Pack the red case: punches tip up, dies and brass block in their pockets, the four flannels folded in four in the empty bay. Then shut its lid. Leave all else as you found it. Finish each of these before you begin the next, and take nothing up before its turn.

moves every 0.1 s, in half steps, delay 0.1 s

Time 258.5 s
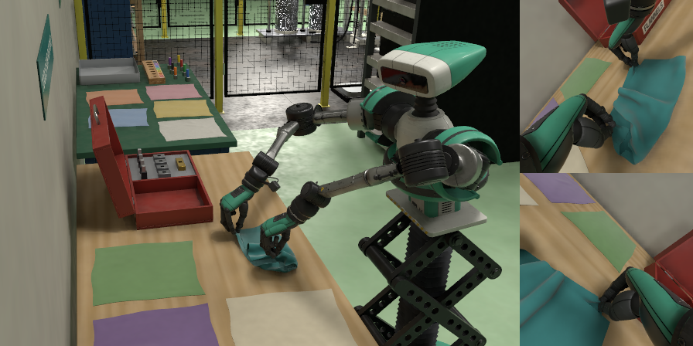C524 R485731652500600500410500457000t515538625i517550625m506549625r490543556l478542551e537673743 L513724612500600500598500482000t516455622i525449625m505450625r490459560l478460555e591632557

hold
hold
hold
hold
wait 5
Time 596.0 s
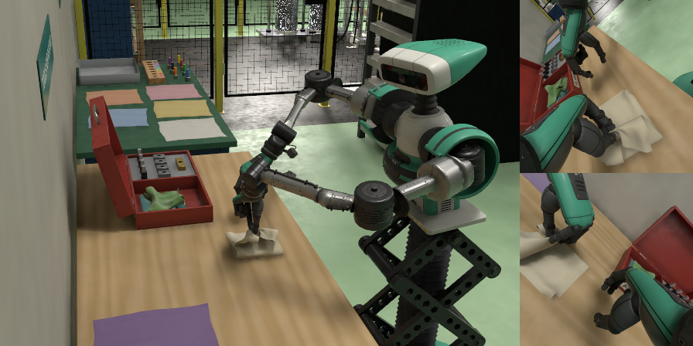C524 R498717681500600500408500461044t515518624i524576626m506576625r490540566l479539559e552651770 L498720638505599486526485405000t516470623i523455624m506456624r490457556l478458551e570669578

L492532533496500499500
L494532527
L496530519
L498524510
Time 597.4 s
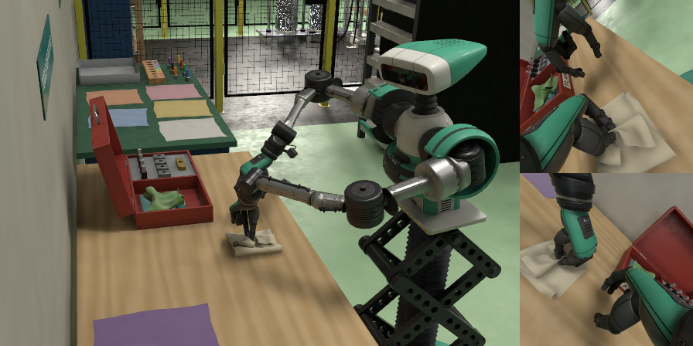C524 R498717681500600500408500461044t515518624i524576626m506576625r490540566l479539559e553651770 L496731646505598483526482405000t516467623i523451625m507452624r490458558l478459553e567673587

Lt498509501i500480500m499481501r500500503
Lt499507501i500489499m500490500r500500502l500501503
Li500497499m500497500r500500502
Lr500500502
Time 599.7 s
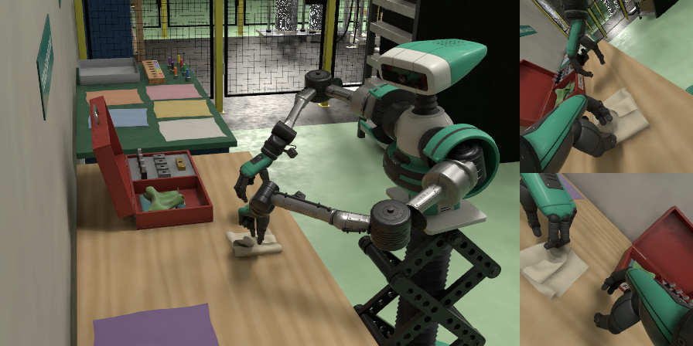C524 R498717681500600500408500461044t515518624i524576626m506576625r490540566l479539559e553651770 L502724632498600505526505404025t515473624i524434625m506433625r490460566l479461559e580676567

L502504500t500496500i500504500m500504500
L504510501
L506518501500500498500t500496500i500504500m500504500
L506522499t500496500i500504500m500504500
L506524501i500504500m500504500
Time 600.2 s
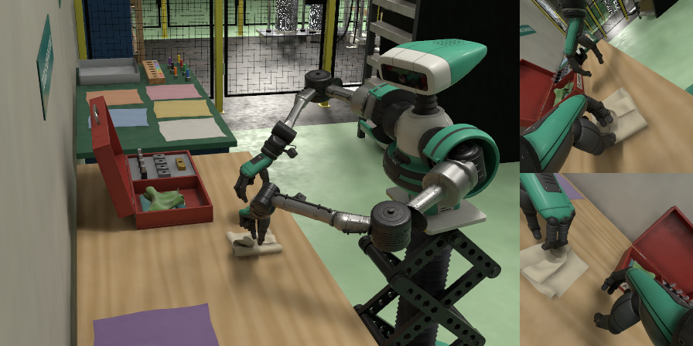C524 R498717681500600500408500461044t515518624i524576626m506576625r490540566l479539559e552651770 L502726632499600505527505404017t515469624i524437625m506437625r490460566l479461559e580677567

L504524501t500496500i500504500m500504500
L503522503t500496500i500504500m500504500
L502518500t500496500m500503500
L502512500t500497499
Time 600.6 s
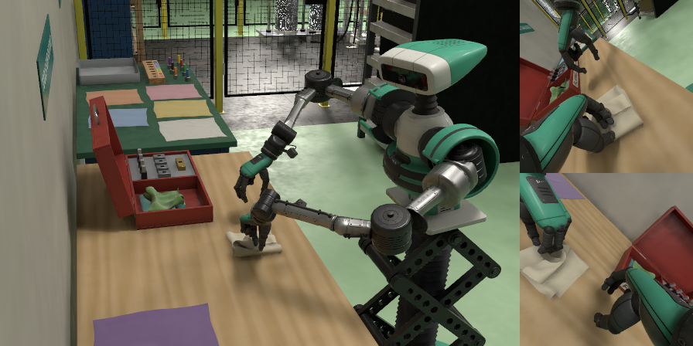C524 R498717681500600500408500461044t515518624i524576626m506576625r490540566l479539559e552651770 L503731632499600505527505404009t515465624i524442625m506442625r490460566l479461559e581679567

L502508500t501486495i498507498m500507497r500500498l500499499
L502506500t503476489i497512495m499512494r500500497l501500497
L500502500t503478490i497512495
Lt502486494i499508497m499506497r500500497l501499497
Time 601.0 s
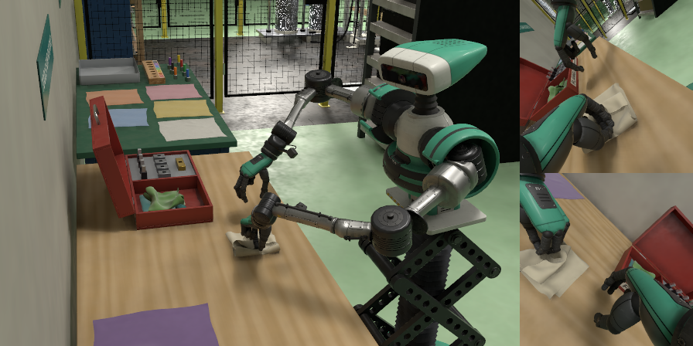C524 R498717681500600500408500461044t515518624i524576626m506576625r490540566l479539559e552651770 L504733632499600505527505404000t516457622i523446624m506447624r490460565l478461559e581680567

Lt502490496i499508497m500504498r500500497l501499498
Lt501492497i499507497m500503499l500500498
L500500500t501496499i499505498m500502500r500500497l500500498
L500502500t500499500i499504499m500501500l500500498
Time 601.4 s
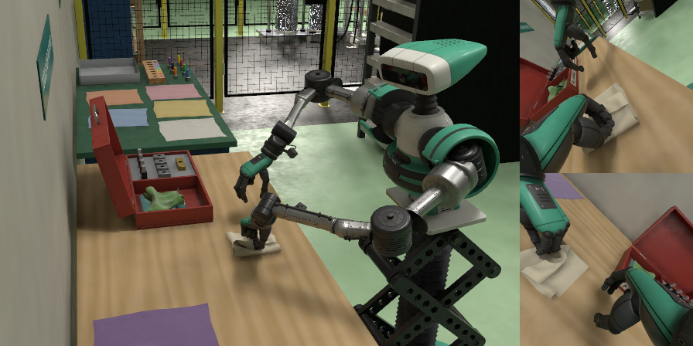C524 R498717681500600500408500461044t515518624i524576626m506576625r490540566l479539559e552651770 L504733632499600505527505404000t516453621i524447624m506449623r490460561l479460555e581680567

L500506500t500501501i499503500m500500501r500499497l500499498
L500506500t500503501i499502499m501499500l500499498
L502506500t500503501i499502499m501499500l500499499
Lt500504501m500499500r499499501l500500501
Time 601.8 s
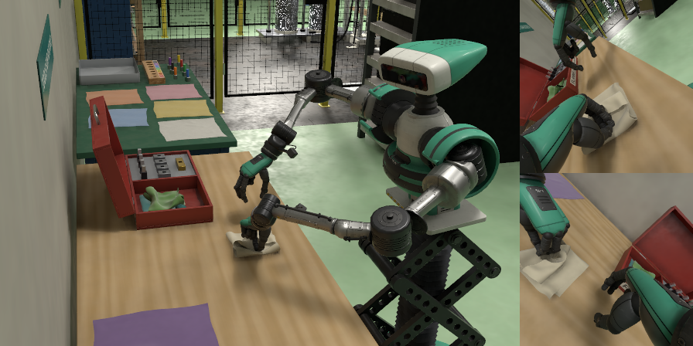C524 R498717681500600500408500461044t515518624i524576626m506576625r490540566l479539559e553651770 L503734632499600505526505404000t516455622i524446625m506448624r490459557l479459552e581681568

Lt499504502i500501500m500499501r499499502l500500502
L500500500r500500503l500501503
Lt499504501r500500503l501501503
Lt500504501i500501500m500499501r500501503
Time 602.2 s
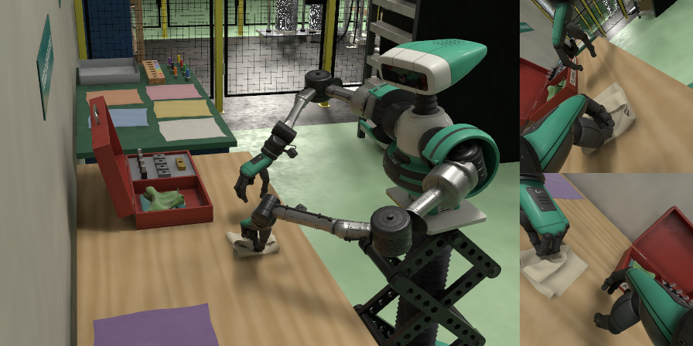C524 R498717681500600500408500461044t515518624i524576626m506576625r490540566l479539559e553651770 L504734632499600505526505404000t516456623i524446625m506448624r490459559l478459554e581681568

Ll501500502
Lr500500502
Lt500503501i500499500l500500501
Lt499510503i501492502m501492502r500500502l500500501
L499502504t499531504i503473504m501472504l500500502
L499502506t500549501i501459502m500459503r500500502
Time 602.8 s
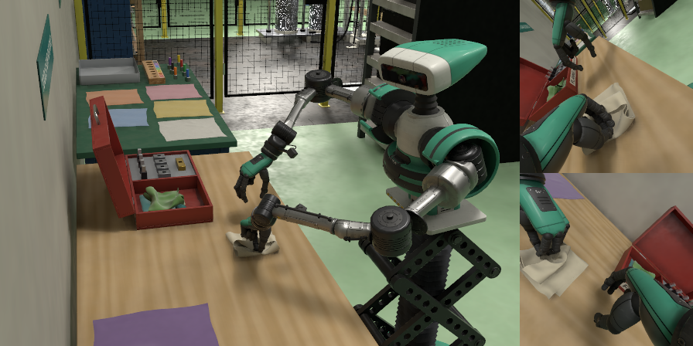C524 R498717681500600500408500461044t515518624i524576626m506576625r490540566l479539559e552651770 L503734632499600505527505404000t515459623i524445625m506446625r490459563l479460557e581681568

L498502508t501549498i499457498m499458500r500500502
L499504506t502542493i496464492m499463495l500501501
L499504506t502530491i498483495m499474493
L497502505t500512496i500494498m500491498
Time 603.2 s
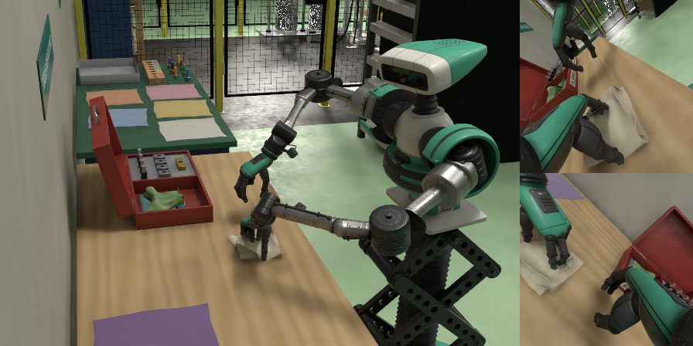C524 R498717681500600500408500461044t515518624i524576626m506576625r490540566l479539559e553651770 L503734634499600505527505404095t515509624i524398626m506399627r490459566l479460559e580681569

L498498508t499497501i501502501m500502501
L498500508t499492503
L498502508t499493503m501504501
L499504506
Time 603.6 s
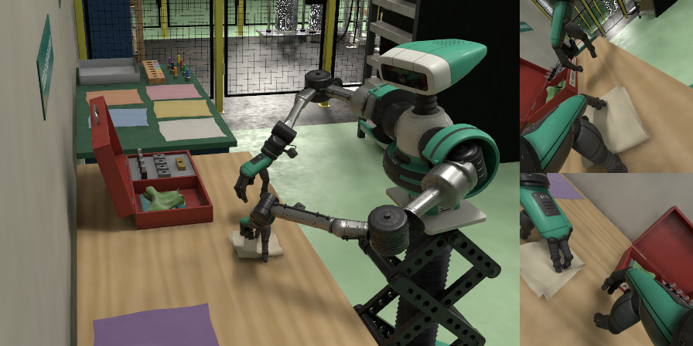C524 R498716681500600500408500461044t515518624i524576626m506576625r490540566l479539559e553651770 L503735635499600505527505404096t515517621i524393624m506392625r490460566l478461560e580681569

L499506506t500498501
L499506506m500501500
L498506508t500498501
L498506508
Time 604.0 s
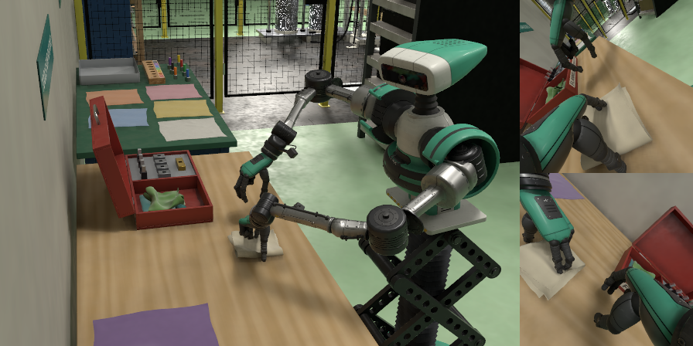C524 R498716681500600500408500461044t515518624i524576626m506576625r490540566l479539559e553651770 L502735636499600505527505404096t515514622i524394624m507394625r490460566l478461560e579682570

L498506508t500497501
L498506508t500496501
L498506508
L498506508
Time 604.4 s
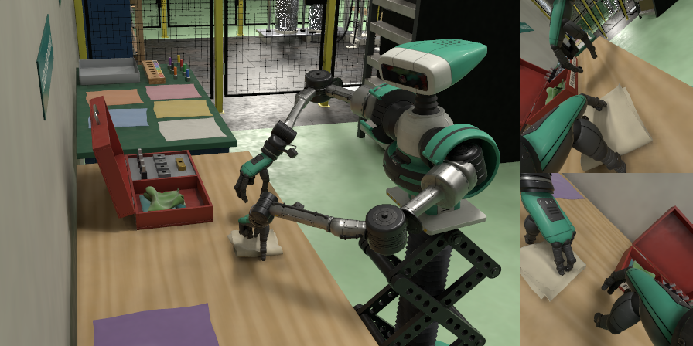C524 R498716681500600500408500461044t515518624i524576626m506576625r490540566l479539559e553651770 L502735638499600505527506404096t515514622i524394624m507394625r490460566l478461560e579682571

L498506508t501497501
L500506508t501497501m500499500
L500506508
L500504508t501496501m499499501
